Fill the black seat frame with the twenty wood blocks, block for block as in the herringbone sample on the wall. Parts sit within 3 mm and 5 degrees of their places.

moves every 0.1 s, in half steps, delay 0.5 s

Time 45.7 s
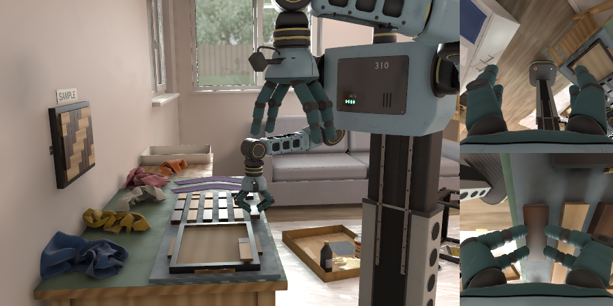C511 R518616567500600500400500496020t519482608i519518608m481518608r481482608e587552600 L526525414500600500434500575112t519566631i519434631m481434631r481566631e600487417

R465494387500442500500t500507496i500489493m500489493r500511493
R474496388500440500500
R481498390500440500500
R481498392498440501500
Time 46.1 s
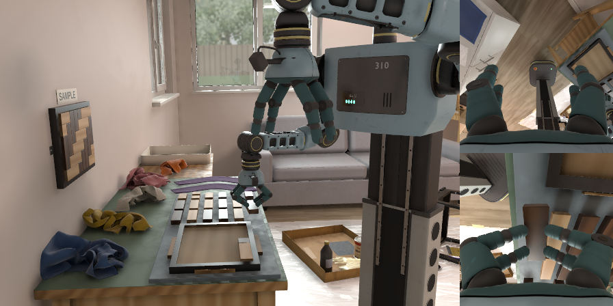C511 R514610559500600500402500482020t519482608i519518608m481518608r481482608e579556600 L526525414500600500434500575112t519566631i519434631m481434631r481566631e600487417

R479498391497440499500
R472498389497440499500
R469498388497440499500
R467498387497440499500e419514415
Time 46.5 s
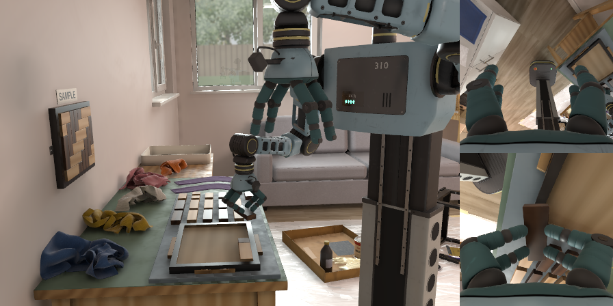C511 R509609541500600501413501451020t519482608i519518608m481518608r481482608e562561596 L525525414500600500434500575112t519566631i519434631m481434631r481566631e600487417

R469498386497440499500
R468498384498440501500
R468498384498440501500
R467498387498440501500
